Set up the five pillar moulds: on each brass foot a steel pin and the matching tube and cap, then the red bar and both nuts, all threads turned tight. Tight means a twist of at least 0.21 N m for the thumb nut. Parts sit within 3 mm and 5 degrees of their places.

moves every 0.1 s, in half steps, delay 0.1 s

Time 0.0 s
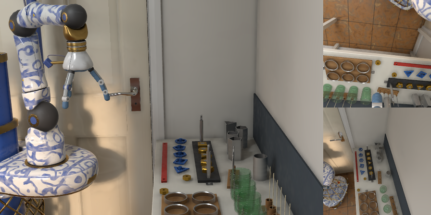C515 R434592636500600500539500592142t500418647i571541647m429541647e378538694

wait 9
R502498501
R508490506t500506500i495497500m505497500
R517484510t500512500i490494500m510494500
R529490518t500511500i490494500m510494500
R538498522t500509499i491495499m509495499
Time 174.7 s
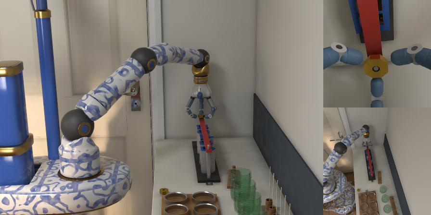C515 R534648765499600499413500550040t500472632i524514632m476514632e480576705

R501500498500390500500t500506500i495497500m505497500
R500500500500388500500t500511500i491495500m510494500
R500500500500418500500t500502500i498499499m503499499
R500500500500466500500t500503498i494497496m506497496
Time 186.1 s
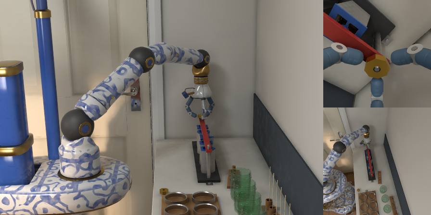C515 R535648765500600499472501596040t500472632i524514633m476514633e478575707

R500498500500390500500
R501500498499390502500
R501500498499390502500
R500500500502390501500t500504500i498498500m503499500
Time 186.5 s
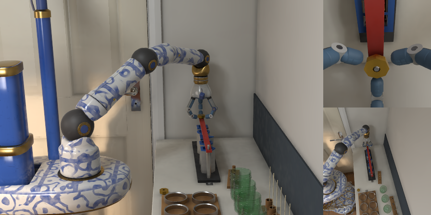C515 R535648764499600499409500542040t500472632i524514633m476514633e481576705

R500500500502390501500t500506500i493496500m507496500
R500500500500398500500i491495500m509495500e504504495
R500500500500436500500t500503500i496497500m504497500
R500498500500480500500t500502500i500499500m500500499
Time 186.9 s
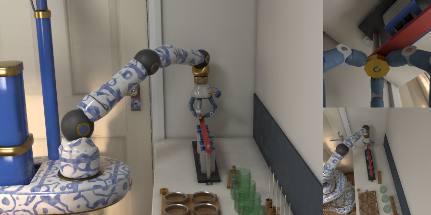C515 R535648765499600499406499467027t500478633i518511633m481511633e483577703

Rt500500499i496497497m504498497
R500500500500500500500t500504496i490494493m510494493
Rt500508494i485491489m515491490
R501498498500508500500t500509494i485491489m515491490
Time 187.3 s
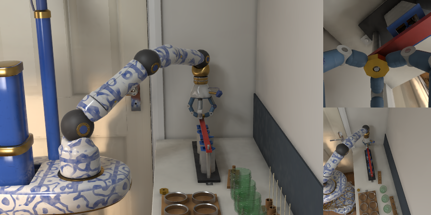C515 R534649765499600499407499463025t500478631i517510632m483510632e483577702

R503496499500548500500t500508495m514492491
R502496501501588498500i486491490
R502496501501608498500
R501496498500610500500
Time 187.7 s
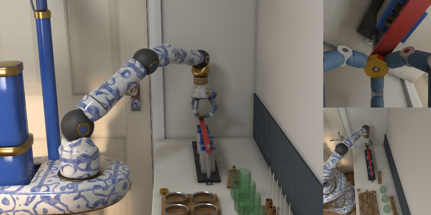C515 R534649765500600500400500507024t500479631i517510632m484510632e482576703

R501496498500612500500
R501496498498612499500
R501496498498610499500
R501496498500612500500
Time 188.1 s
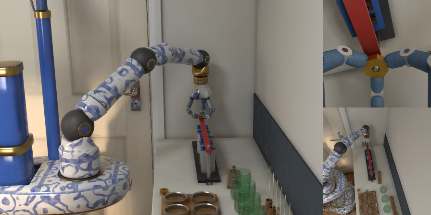C515 R534649765499600499439500579024t500478631i516509632m483510632e480576706

R499496497501612498500
R499496497501612498500
R499496497500612500500
R499496497500610500500
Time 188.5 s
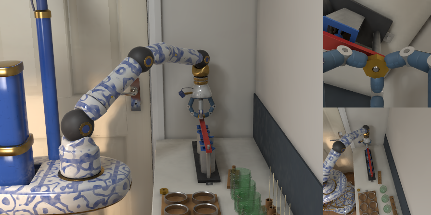C515 R535649765500600500518500598024t500479631i516509632m483510632e477575708

R497496497500612500500
R497494497500612500500
R496494498500610500500
R496496498501604498500t500506497i489493493m510493494
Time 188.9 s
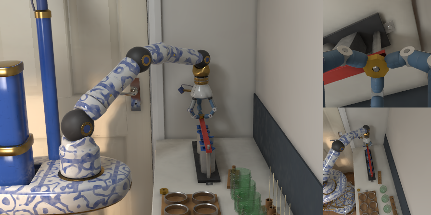C515 R535649765499600499586501552024t500479631i516510632m484510632e475576711

R496496498500568500500t500502499i496498498m504497498
R496494500500530500500t500499500i500501500m500501500
R496496500t500499500i501500500m499501500
Rt500498499i501500499m499500499
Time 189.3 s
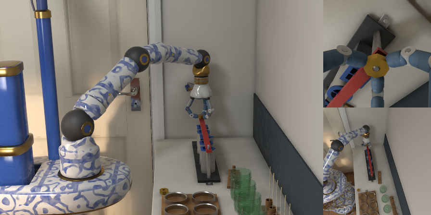C515 R535648764500600500599500512027t500478632i518511633m482512633e474576712

Rt500497500i501500499m499500499
Rt500495500i505503499m495502499
Rt500496501i506503500m494502500
R500498500500482500500m494502500
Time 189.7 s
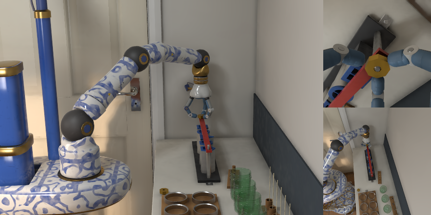C515 R535648765500600500599500512034t500474631i521513632m479513632e473575712

R500500500500440500500t500499501i502501500m498501500
R498500499500404500500
R500500500500392500500e506500492
R501500498500390500500
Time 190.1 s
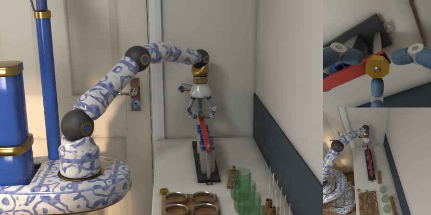C515 R534648765500600500580500560040t500472632i524514632m475515632e474575711

R501500498499388502500m500499500
R500498500499390502500
R500500500500390500500
R500500500500390500500
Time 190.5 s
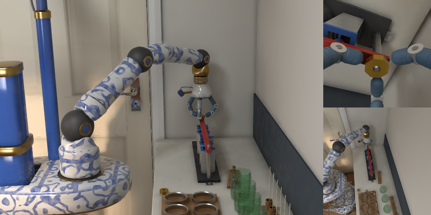C515 R535648765499600500508500600040t500472632i524514632m475514632e477575709

R500500500500390500500
R500500500499390502500
R499498497499390502500
R500498500500390500500
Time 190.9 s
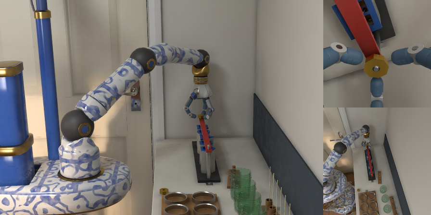C515 R534648765499600499430500572040t500472632i524514632m475514632e480576706

R500500500502388501500
R500500500502390501500t500505500i497498500m504498500
R500500500500390500500t500510500i492495500m509495500
R500500500500406500500t500501500i499499500m502500500
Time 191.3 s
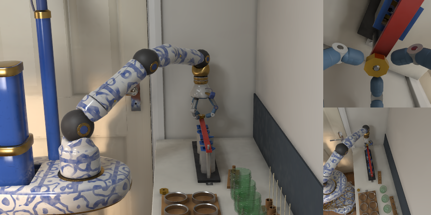C515 R535648765499600500400499495036t500475632i523513632m477513632e482577703

R500500500500452500500t500503498i494497497m506497497
R501498498500486500500t500506495i491495493m509495493
R500498500t500509495i489493493m511494493
Rt500507497i491495495m508495496
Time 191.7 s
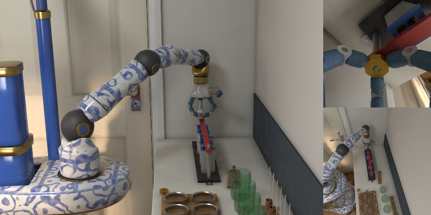C515 R535648765499600499407499463026t500479631i518511631m483510630e484577702

Ri492495496
hold
R497498501
hold
Ri491494495m508495495
Rt500508496i489494494m509494494
Rt500509495i488493492m511493492
R497498501500504500500t500510495i487493492
R497498501500538500500
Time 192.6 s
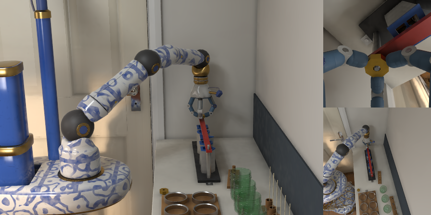C515 R535648765500600500407499463025t500479632i518510631m483510631e484577702

R497498501500582500500
R497498501500604500500
R498498499500610500500
R498498499500610500500
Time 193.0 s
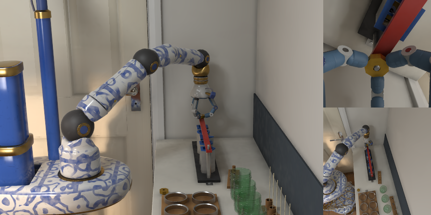C515 R535648765500600500401500514025t500479632i518510631m483510631e482576703

R497496501500612500500
R497496501500610500500
R497496501500610500500e483496519
R498496499500610500500
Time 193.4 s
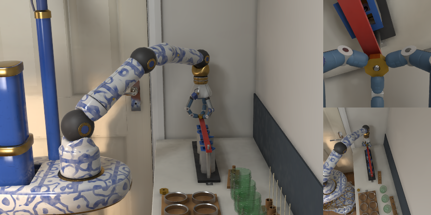C515 R535648765500600500444500583025t500479632i518510631m483511631e479576706

R496496498500610500500
R496498498500612500500t500510494i487496492m510489492
R497498501500608500500m509486491
R498498499500472500500i487498493m507483491
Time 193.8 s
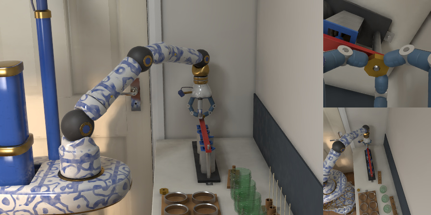C515 R535648765500600500525500597025t500479632i518507631m486516631e476575709

R502500496500424500500
Rt500511493i493500496m510483490
hold
Rt500512492i495499497m511483489
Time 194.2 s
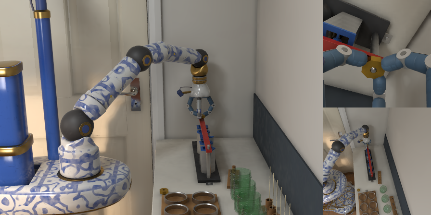C515 R533648765500600500512500599024t500478633i512508629m481515633e476575708

R509500495500502500500
R512502492500514500500i496500498m511482488
R515502491498524499500
R515504491498526499500
